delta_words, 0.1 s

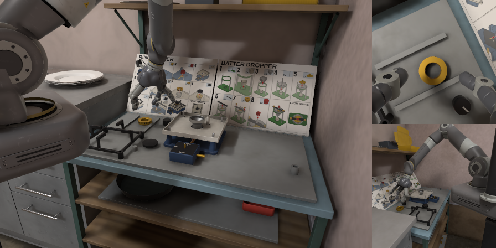R -165 342 1022, -28 91 30, 72 0 69, 73, tips 0 -50 176, 30 124 157, 0 47 178, -30 125 157. Base. Camera 1231, 1 39 92, 100 -2 0

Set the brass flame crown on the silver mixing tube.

R left 4 down 24 away 2 tipaway 0 open 1t500499500i500499500m500500500r500500500 B500500500
